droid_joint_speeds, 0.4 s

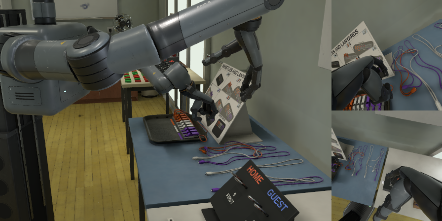R joints 80 49 -44 57 -88 107 -152, 589 -137 385, -62 24 -75, 78 15 -61, 96, tips 17 -13 122, 29 106 123, 6 107 125, -18 107 121. L joints 22 77 -47 130 26 -83 101, 506 301 117, 3 -1 -100, -79 -61 -2, 9, tips 17 -29 108, 25 -64 109, 6 -44 74, -13 -40 67. Torso joints 657. Base. Camera 597 -975 558, -18 94 -30, 98 18 -1

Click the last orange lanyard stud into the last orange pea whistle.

[0.01, 0.00, 0.00, 0.00, 0.00, 0.00, 0.01, 0.00, 0.000, 0.000, 0.000, 0.000, 0.000, 0.000, 0.000, 0.000, 0.000, 0.000, 0.000, 0.000, 0.06, -0.69, -0.32, -0.45, -0.34, -0.48, 0.73, 0.91, 0.000, 0.000, 0.000, 0.000, 0.000, 0.000, 0.000, 0.000, 0.000, 0.000, 0.000, 0.000, -0.002, 0.000, 0.000, 0.000]
